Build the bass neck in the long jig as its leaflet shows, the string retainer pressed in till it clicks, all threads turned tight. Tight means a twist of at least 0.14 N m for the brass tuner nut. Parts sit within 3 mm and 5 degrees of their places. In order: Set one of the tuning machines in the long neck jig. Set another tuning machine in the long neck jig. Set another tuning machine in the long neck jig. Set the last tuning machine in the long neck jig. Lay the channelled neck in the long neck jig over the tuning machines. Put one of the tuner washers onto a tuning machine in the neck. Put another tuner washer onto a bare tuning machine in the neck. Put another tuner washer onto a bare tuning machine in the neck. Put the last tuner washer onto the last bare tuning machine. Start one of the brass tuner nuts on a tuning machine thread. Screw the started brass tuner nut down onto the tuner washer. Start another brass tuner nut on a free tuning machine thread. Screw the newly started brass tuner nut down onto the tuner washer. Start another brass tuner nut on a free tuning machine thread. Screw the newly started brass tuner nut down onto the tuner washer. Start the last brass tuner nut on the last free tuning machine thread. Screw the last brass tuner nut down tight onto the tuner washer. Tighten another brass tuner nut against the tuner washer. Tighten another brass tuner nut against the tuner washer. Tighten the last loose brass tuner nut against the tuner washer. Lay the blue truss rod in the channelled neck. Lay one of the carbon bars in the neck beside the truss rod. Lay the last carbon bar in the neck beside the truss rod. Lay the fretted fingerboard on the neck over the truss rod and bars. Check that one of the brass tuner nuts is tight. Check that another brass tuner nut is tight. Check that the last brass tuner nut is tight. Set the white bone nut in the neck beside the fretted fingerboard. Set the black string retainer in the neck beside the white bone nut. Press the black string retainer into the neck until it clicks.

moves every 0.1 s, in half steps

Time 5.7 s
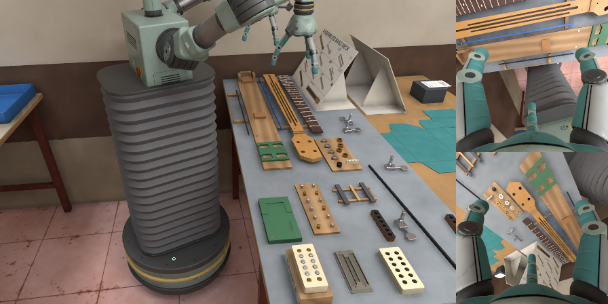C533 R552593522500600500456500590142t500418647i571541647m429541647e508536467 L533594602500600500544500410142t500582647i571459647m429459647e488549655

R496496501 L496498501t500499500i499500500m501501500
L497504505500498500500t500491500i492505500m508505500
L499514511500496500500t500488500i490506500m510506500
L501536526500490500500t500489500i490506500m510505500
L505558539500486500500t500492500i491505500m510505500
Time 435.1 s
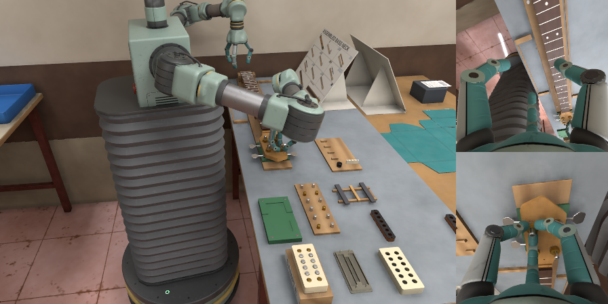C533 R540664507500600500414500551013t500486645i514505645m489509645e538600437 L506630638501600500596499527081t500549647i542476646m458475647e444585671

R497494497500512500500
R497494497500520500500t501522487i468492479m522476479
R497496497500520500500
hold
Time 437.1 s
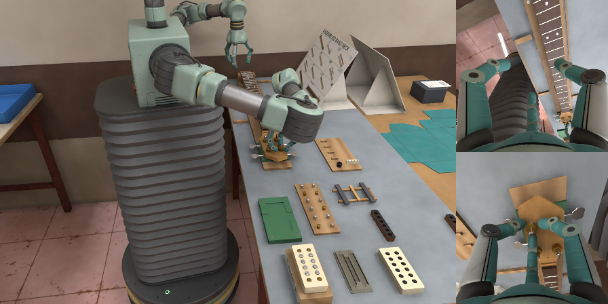C533 R540663507500600500420500559026t500479647i519510646m482511646e538601436 L506630638501600500596499527081t500549647i542476646m458475647e445585671

Rt500499500
hold
Ri500501500
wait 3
R499500498
hold
hold
R499484498
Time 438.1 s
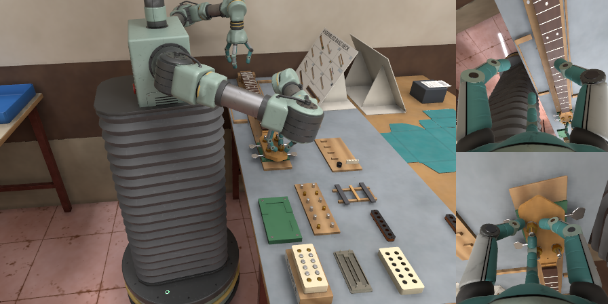C533 R540663507500600500420500559028t500478647i519511647m481511646e538601436 L506630638501600500596499527081t500549647i542476646m458475647e444585671

R499468498
R499456498
R499456498
R499468498
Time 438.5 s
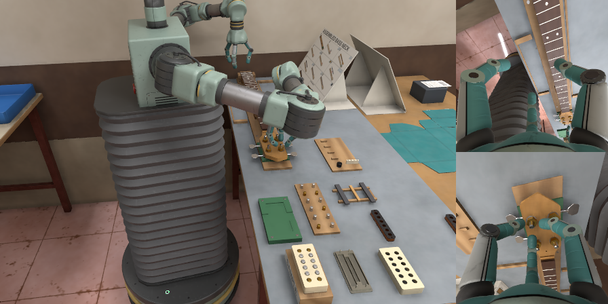C533 R540657507500600500419500559028t500478647i519511647m481511646e539597436 L506630638501600500596499527081t500549647i542476646m458475647e444585671

R499482498
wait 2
R499498498502500499500t500499500i501500500
Rt500491503i508504503m492504503
Rt500472506i524514506m476514506
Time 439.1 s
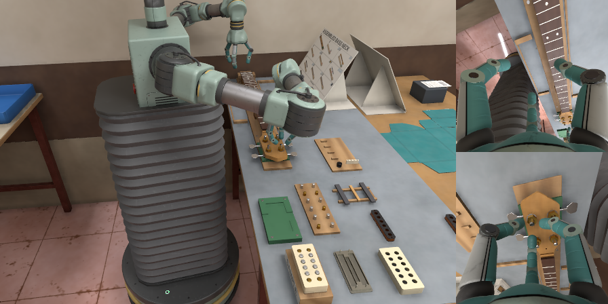C533 R540656507500600501420500559032t500476648i521512647m479512647e539596436 L506630638501600500596499527081t500549647i542476646m458475647e444585671

Rt500458503i540523503m459523503
Rt500453497i542524497m458524497
Rt500468494i529517494m471517494
Rt500483495
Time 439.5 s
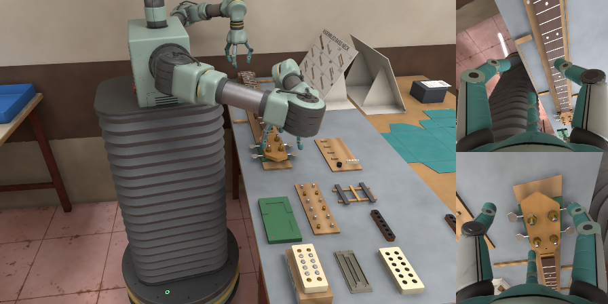C533 R540656507500600501419500559135t500424649i565538649m435538649e539596436 L506630638501600500596499527081t500549647i542476646m458475647e444585671

hold
hold
hold
R506494498500504500500t500506501i497498500m503498500
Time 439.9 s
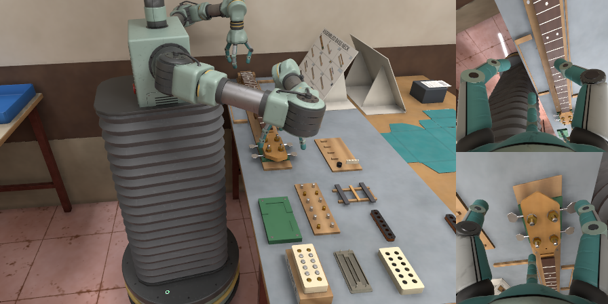C533 R540656507500600501420500559142t500418646i570541647m430541647e539596436 L506630638501600500596499527081t500549647i542476646m458475647e444585671

R514488495500508500500t500514500i490494500m510494500
R526486493500512500500i490494500m510494500
R533488492500514500500t500509499i491495499m509495499
R536492492500516500500t500506500i491495500m509495500
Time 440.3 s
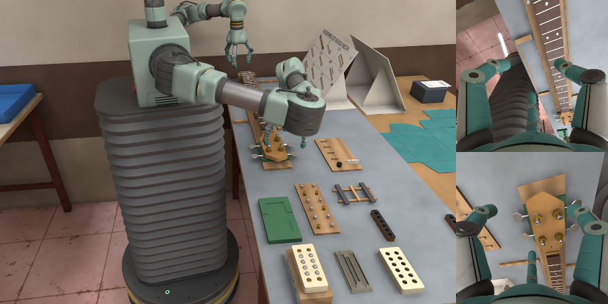C533 R544654506500600501423500564120t500432646i559534647m441534647e539595436 L506630638501600500596499527081t500549647i542476646m458475647e444585671

R537494491500518500500t500505500i491495500m510494500
R537496491500518500500t500505500i490494500m510494500
R537496491500518500500t500506500i491495500m510494500
R537498491500516500500t500507500i490494500m510494500
